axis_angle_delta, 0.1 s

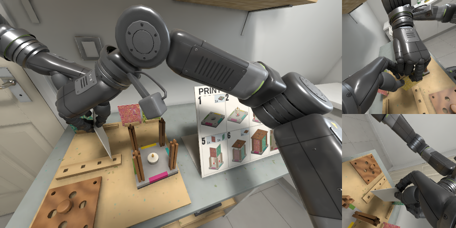R 449 117 210, 39 19 -90, -33 94 6, 0, tips 15 41 124, 25 52 126, 6 54 125, -10 41 57, -22 41 52. L 489 132 225, -18 -14 -97, -24 97 -10, 8, tips 16 -36 125, 24 -59 126, 7 -57 126, -10 -42 57, -22 -42 52. Base. Head -10 21. Camera 217 -15 395, 80 -17 -58, -17 -98 5

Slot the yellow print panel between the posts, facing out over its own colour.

right position: 0.0 0.0 0.0; thumb: 0.2 1.7 -0.7; index: -0.3 -0.9 -0.4; middle: -0.1 -0.7 -0.4; ring: -0.1 0.1 -0.1; little: 0.0 0.1 -0.1
left position: 0.3 0.6 2.0; gripper: 1.7; thumb: 0.0 0.5 0.0; index: 0.0 -0.3 0.0; middle: 0.0 -0.6 0.0; ring: 0.0 0.0 0.5; little: 0.1 0.2 0.5
base: 0.0 0.0 0.0
